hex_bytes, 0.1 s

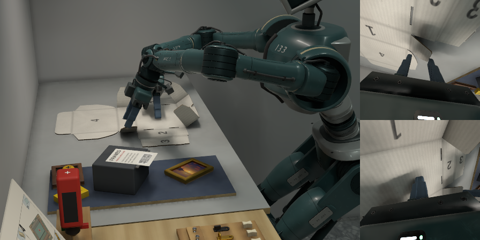R -82 689 1749, 8 86 -50, 16 -51 -85, 0. L -167 647 1606, -43 90 2, 16 9 -98, 42. Base. Camera 1505, 0 38 93, 100 1 0

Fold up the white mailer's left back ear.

800800800800800800FFF7EA7837CF82C8007EDA2E800800800
